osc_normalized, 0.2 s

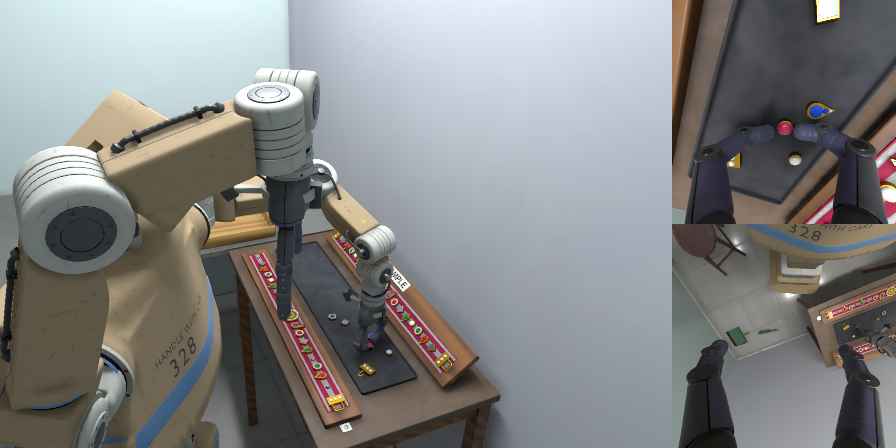R 280 -99 540, 0 0 -100, 0 100 0, 126, tips 0 -74 146, 0 74 147. L 418 358 12, 0 1 -100, 57 82 1, 20, tips 0 18 130, 0 -18 131. Base. Camera 357 -689 947, -3 87 -49, 100 4 2

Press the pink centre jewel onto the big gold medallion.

[0.000, 0.000, 0.000, 0.000, 0.000, 0.000, -1.00, 0.000, 0.000, 0.000, 0.000, 0.000, 0.000, 0.005, 0.004, -0.015, 0.000, 0.000, 0.000, 0.79, 0.000, -0.009, -0.002, 0.000, 0.018, 0.000, 0.000, 0.000, 0.000]
